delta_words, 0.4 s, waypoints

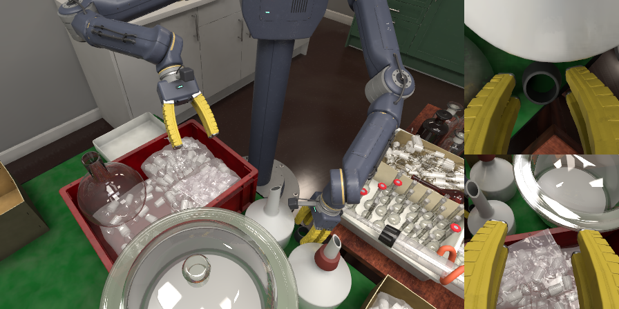R -82 489 505, 35 64 -69, -89 0 -45, 71. L 231 807 432, -23 97 -1, -6 0 100, 52. Camera 833, 1 73 68, 100 -1 0

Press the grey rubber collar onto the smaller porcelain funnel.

R right 0 close 1 L left 1 down 5 tipaway 0 close 1
